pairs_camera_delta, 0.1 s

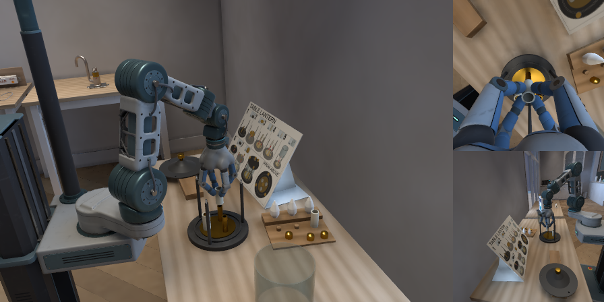R -25 126 1242, 5 90 43, 46 36 -81, 20, tips 0 -20 156, 19 0 156, 0 19 156, -20 0 156. Base. Camera 785, -5 -90 -43

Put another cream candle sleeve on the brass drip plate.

position x=+0 y=+2 z=+1 grip=-15 thumb thumb_x=+0 thumb_y=+7 thumb_z=-3 index index_x=-11 index_y=+0 index_z=-5 middle middle_x=+0 middle_y=-12 middle_z=-6 ring ring_x=+11 ring_y=+0 ring_z=-5 | base forward=+0 left=+0 turn_left=+0.0
